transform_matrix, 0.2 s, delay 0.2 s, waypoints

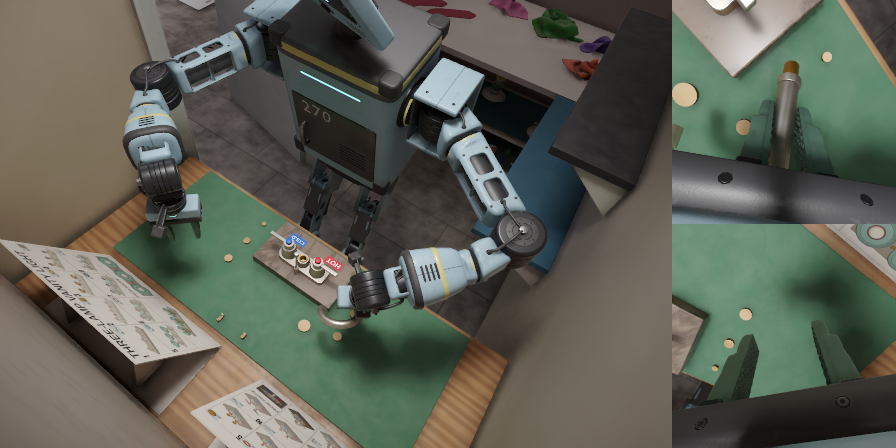R 527 -130 199, 0 0 -100, 71 -70 0, 50. L 392 298 124, -24 -18 -95, -60 80 0, 19. Base. Camera 812 447 1058, -51 -28 -81, -57 82 7
right matrix: 0.703 0.711 -0.002 0.527 0.711 -0.703 0.003 -0.130 0.001 -0.004 -1.000 0.199; gripper: 0.050
left matrix: -0.762 -0.600 -0.244 0.392 -0.571 0.800 -0.184 0.298 0.306 -0.001 -0.952 0.124; gripper: 0.019
base: 0.000 0.000 0.000

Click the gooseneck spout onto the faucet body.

right matrix: 0.703 0.711 -0.001 0.526 0.711 -0.703 0.004 -0.130 0.002 -0.004 -1.000 0.199
left matrix: -0.993 0.110 0.040 0.381 0.110 0.994 -0.007 0.247 -0.040 -0.003 -0.999 0.160; gripper: 0.000
base: 0.000 -0.001 0.000
